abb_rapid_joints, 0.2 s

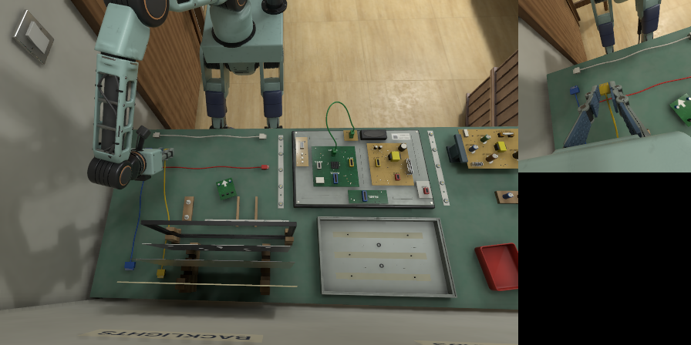R joints 23 54 5 73 -14 86 -12, 447 -205 110, -56 2 -83, 3 100 0, 23. Torso joints 347. Base. Camera 808 148 880, -36 -6 -93, -3 100 -5
MoveAbsJ [23.2,54.0,5.2,73.3,-13.7,86.0,-11.8], vmax, fine, tool0;
g_MoveTo 22.8;
Set_torso [346.8];
Set_base [0.0,0.0,0.0];

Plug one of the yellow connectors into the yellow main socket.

MoveAbsJ [23.6,48.7,5.5,71.7,-11.5,86.8,-10.3], vmax, fine, tool0;
g_MoveTo 14.0;
Set_base [0.2,-0.1,0.0];
